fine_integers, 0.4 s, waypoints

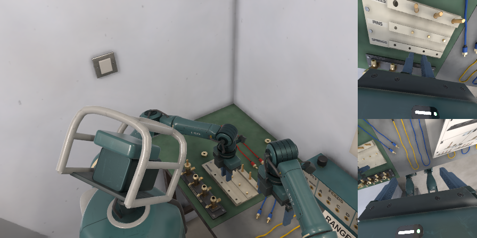R 413 -51 267, 0 0 -100, 0 -100 0, 110. L 429 244 78, -1 0 -100, 10 -99 0, 20. Base. Camera -5 -517 1096, 26 73 -64, 92 -39 -8
41317,-5096,26732,-31409,7,-10,11000,42925,24438,7800,31351,1602,-121,1999,0,0,0

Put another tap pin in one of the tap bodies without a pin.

41325,-5101,26725,-31410,8,-2,11000,47167,27384,5137,31301,1804,-79,1999,-24,29,2
